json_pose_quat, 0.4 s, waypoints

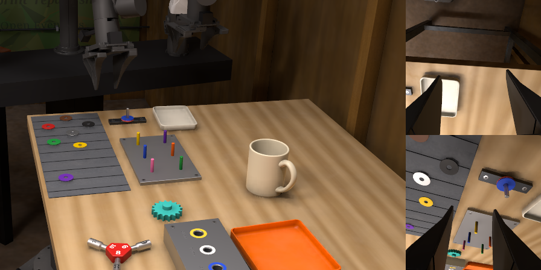R 387 -47 916, 40 -4 -91, -3 100 -5, 46. L 308 207 963, 0 1 -100, -1 100 1, 75. Camera 1799 -567 1493, -79 44 -42, 46 89 7
{"right": {"position": [0.387, -0.047, 0.916], "rotation": [0.206, -0.019, 0.978, -0.022], "gripper": 0.046}, "left": {"position": [0.308, 0.207, 0.963], "rotation": [0.002, -0.004, 1.000, 0.003], "gripper": 0.075}}

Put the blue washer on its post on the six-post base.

{"right": {"position": [0.397, 0.006, 0.888], "rotation": [0.332, -0.026, 0.942, -0.038]}, "left": {"rotation": [0.003, -0.004, 1.000, 0.003]}}
